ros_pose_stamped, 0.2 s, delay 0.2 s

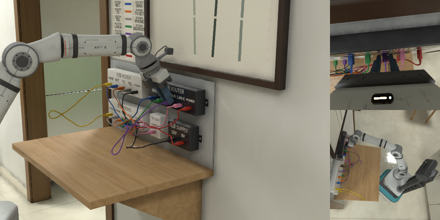R 667 319 216, 40 30 -86, 61 -79 1, 23. Base. Camera 754 -1305 564, -6 97 -23, 100 6 0
pose: {position: {x: 0.6669, y: 0.3189, z: 0.2159}, orientation: {x: -0.913, y: -0.314, z: -0.248, w: 0.079}}
gripper: {position: 0.0226}
base: {forward: 0.0000, left: 0.0000, turn_left: 0.000}

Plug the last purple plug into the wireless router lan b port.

pose: {position: {x: 0.6290, y: 0.2894, z: 0.2582}, orientation: {x: -0.916, y: -0.315, z: -0.236, w: 0.076}}
gripper: {position: 0.0267}
